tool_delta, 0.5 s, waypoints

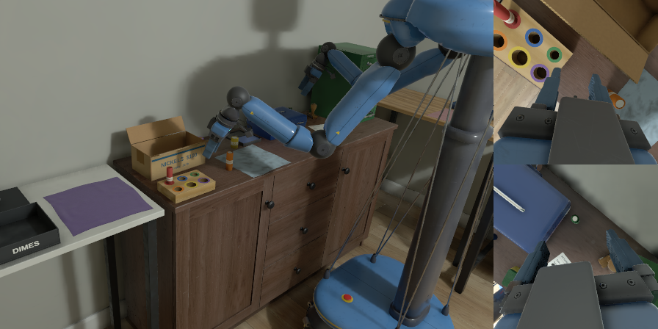R 318 546 2003, -43 90 0, -1 0 100, 94. L -83 598 1320, -38 92 12, 30 0 96, 48. Base. Camera 1511, 3 44 90, 100 -7 0

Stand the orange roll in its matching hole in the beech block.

L444604483500500500500 B500500500
